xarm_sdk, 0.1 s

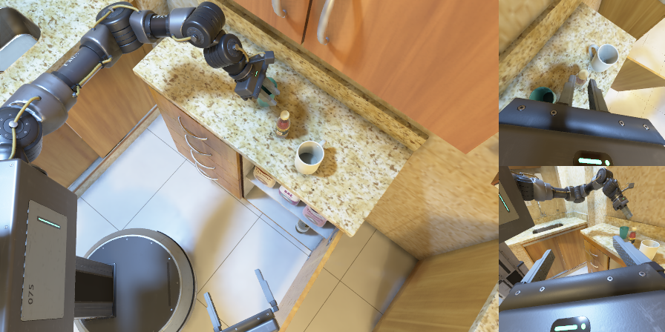R 492 -82 1077, -30 95 -8, 95 30 10, 110. L 647 412 996, 60 -25 -76, -39 -92 -1, 24. Camera 522 -122 1999, 4 32 -95, 99 -11 0
right.set_servo_cartesian([492.5, -82.4, 1077.0, 129.7, -82.6, 157.8])
right.set_gripper_position(850)
left.set_servo_cartesian([646.6, 411.9, 996.4, -179.6, -40.4, -22.9])
left.set_gripper_position(189)

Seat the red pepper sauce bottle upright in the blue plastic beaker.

right.set_servo_cartesian([492.2, -81.9, 1077.2, 129.7, -82.6, 157.9])
left.set_servo_cartesian([645.5, 408.3, 975.0, -180.2, -40.6, -26.6])
left.set_gripper_position(442)
